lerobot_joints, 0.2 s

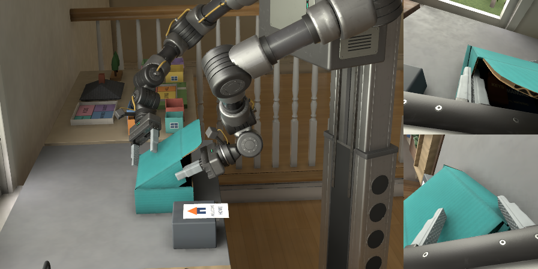R joints 28 54 -63 89 -26 14 -93, 476 -255 93, 32 76 -57, 40 -66 -64, 89. L joints 67 -19 -147 93 -57 -90 17, 446 -46 110, 85 -34 -41, -37 -93 3, 2. Torso joints 889. Base. Camera 1052 1465 863, -38 -85 -36, -91 42 -3
{"right_j1.pos": 27.9, "right_j2.pos": 53.9, "right_j3.pos": -63.1, "right_j4.pos": 88.9, "right_j5.pos": -25.9, "right_j6.pos": 13.9, "right_j7.pos": -93.1, "right_grip.pos": 81, "left_j1.pos": 67.4, "left_j2.pos": -18.7, "left_j3.pos": -146.7, "left_j4.pos": 92.9, "left_j5.pos": -57.0, "left_j6.pos": -89.5, "left_j7.pos": 17.0, "left_grip.pos": 2, "t1.pos": 889.4, "forward.pos": 0.0, "left.pos": 0.0, "turn_left.pos": 0.0}

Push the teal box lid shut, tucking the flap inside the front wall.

{"right_j1.pos": 27.9, "right_j2.pos": 53.9, "right_j3.pos": -63.2, "right_j4.pos": 89.0, "right_j5.pos": -26.0, "right_j6.pos": 13.8, "right_j7.pos": -93.2, "right_grip.pos": 81, "left_j1.pos": 67.5, "left_j2.pos": -18.8, "left_j3.pos": -146.8, "left_j4.pos": 92.9, "left_j5.pos": -57.0, "left_j6.pos": -89.4, "left_j7.pos": 17.0, "left_grip.pos": 13, "t1.pos": 889.3, "forward.pos": -0.1, "left.pos": 0.0, "turn_left.pos": 0.0}
